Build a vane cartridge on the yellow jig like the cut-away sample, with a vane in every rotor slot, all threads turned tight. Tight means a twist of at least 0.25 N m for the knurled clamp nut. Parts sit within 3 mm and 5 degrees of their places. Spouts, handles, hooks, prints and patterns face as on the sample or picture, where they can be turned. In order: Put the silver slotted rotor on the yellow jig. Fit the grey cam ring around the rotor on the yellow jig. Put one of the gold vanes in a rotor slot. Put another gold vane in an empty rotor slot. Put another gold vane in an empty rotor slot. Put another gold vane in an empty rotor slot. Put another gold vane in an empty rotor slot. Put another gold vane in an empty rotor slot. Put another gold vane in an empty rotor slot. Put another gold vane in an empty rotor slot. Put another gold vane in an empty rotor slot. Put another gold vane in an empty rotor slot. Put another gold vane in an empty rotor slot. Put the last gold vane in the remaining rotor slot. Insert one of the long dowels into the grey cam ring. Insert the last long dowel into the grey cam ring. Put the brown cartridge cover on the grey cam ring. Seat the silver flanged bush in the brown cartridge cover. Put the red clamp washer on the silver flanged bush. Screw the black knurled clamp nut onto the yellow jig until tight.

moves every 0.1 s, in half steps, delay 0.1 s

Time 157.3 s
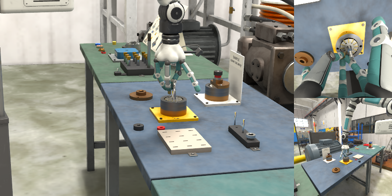C517 R522613654500600500425500434003t500491647i602467638m506507647r493507648l394466635e488456639

R499514497
R499510497
R499510497
R499512497
R499512497
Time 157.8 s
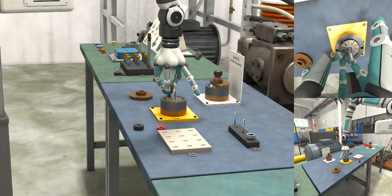C517 R522617654500600500425500434003t500491647i602467638m506507647r493507648l394466635e489459639

R499508497
R499504497
hold
hold
hold
Rt500502499m498498499r502498499
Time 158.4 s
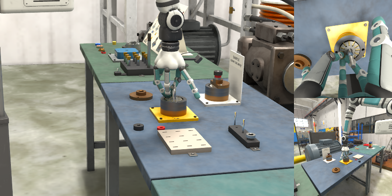C517 R522619654500600500425500434003t500491647i602467638m506507647r493507648l394466635e490461640

R498496499t500501500m500499500r500499500
Rt500499500m500501500r500501500
Rm500501500r500501500
R499494497t500499499m501501499r500501499
R499486497t500498499m501501499r499501499
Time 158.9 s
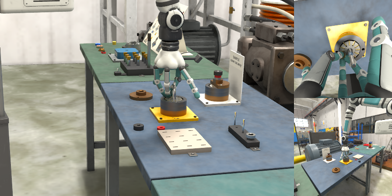C517 R522619654500600500425500434006t500490647i602467638m507509648r492508648l394466635e490460640

R499466497t500495500i501500500m503504499r497504499
R499446497t500492501i506498496m504506500r496507500l497499497
R499430497t500491501i508498494m504507500r496508500l495498495
R502424494500498500500t500494500l494498495
R518438484500486500500i504499496
